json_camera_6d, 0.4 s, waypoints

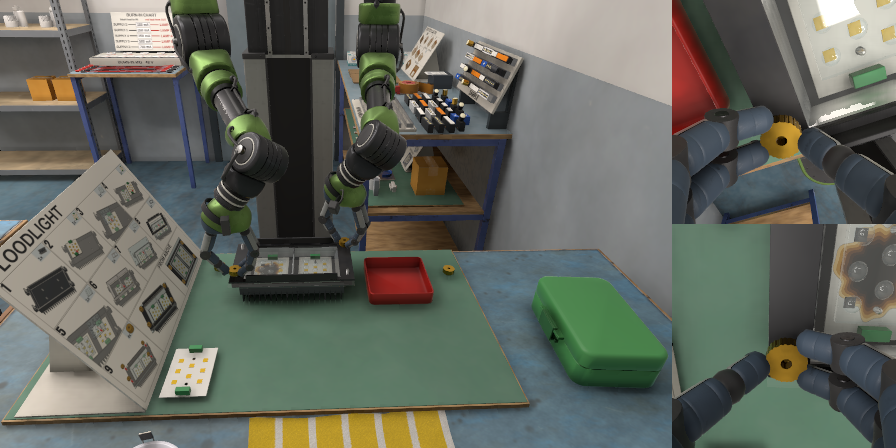R -201 85 851, 0 86 51, 98 -9 16, 15, tips 0 -17 144, 12 16 146, -12 14 146. L 18 31 948, 0 86 51, -92 -20 33, 15, tips 0 17 144, 12 -15 146, -12 -16 146. Base. Camera 1347, 1 -87 -50
{"right": {"position": [-0.201, 0.085, 0.851], "rotation": [-0.187, -0.502, 0.844, 0.982, -0.093, 0.163], "gripper": 0.015, "thumb": [0.000, -0.017, 0.144], "index": [0.012, 0.016, 0.146], "middle": [-0.012, 0.014, 0.146]}, "left": {"position": [0.018, 0.031, 0.948], "rotation": [-0.390, 0.466, -0.794, -0.921, -0.201, 0.334], "gripper": 0.015, "thumb": [0.000, 0.017, 0.144], "index": [0.012, -0.015, 0.146], "middle": [-0.012, -0.016, 0.146]}, "base": [0.000, 0.000, 0.000]}

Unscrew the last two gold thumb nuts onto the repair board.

{"right": {"position": [-0.202, 0.085, 0.851], "rotation": [-0.824, -0.295, 0.484, 0.567, -0.405, 0.717], "gripper": 0.000, "thumb": [0.000, -0.003, 0.139], "index": [0.012, 0.005, 0.142], "middle": [-0.012, 0.006, 0.143]}, "left": {"position": [0.019, 0.031, 0.949], "rotation": [0.369, 0.470, -0.802, -0.929, 0.174, -0.326], "gripper": 0.000, "thumb": [0.000, 0.003, 0.139], "index": [0.012, -0.007, 0.143], "middle": [-0.012, -0.005, 0.142]}, "base": [0.000, 0.000, 0.000]}
